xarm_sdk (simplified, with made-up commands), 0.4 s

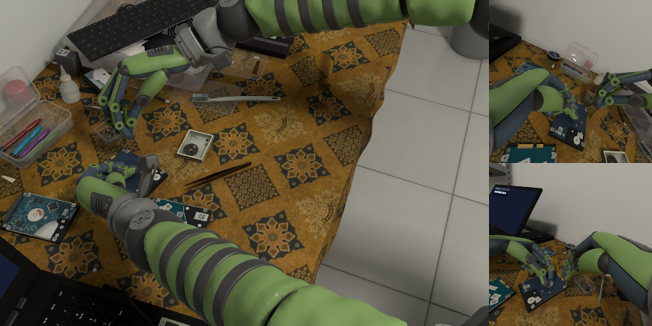R 930 6 797, 18 53 -83, 84 37 41, 0, tips 14 39 146, 23 46 143, 6 54 144. L 914 59 759, 23 -79 -57, -95 -30 4, 0, tips 15 -32 146, 22 -51 144, -1 -33 81. Camera 531 489 1453, 24 -58 -78, -92 -38 0
right.set_servo_cartesian([929.8, 6.5, 797.2, 153.7, -22.0, 124.2])
right.set_gripper_position(0)
right.move_thumb(14.4, 38.9, 146.1)
right.move_index(22.9, 45.7, 142.8)
right.move_middle(5.8, 53.9, 144.4)
left.set_servo_cartesian([914.2, 59.0, 758.7, 176.2, -55.1, -69.3])
left.set_gripper_position(0)
left.move_thumb(14.9, -32.4, 145.9)
left.move_index(21.7, -50.8, 144.2)
left.move_middle(-0.8, -32.9, 80.6)

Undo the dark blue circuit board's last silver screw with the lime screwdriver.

right.set_servo_cartesian([928.9, 6.8, 803.0, 153.9, -22.1, 124.1])
right.move_thumb(15.8, 56.6, 143.2)
right.move_index(21.0, 39.4, 139.8)
right.move_middle(5.2, 37.7, 136.6)
left.set_servo_cartesian([914.4, 59.0, 755.5, 176.5, -54.9, -69.5])
left.move_thumb(11.8, -31.4, 145.1)
left.move_index(21.4, -50.7, 144.2)
left.move_middle(-0.5, -33.1, 80.9)
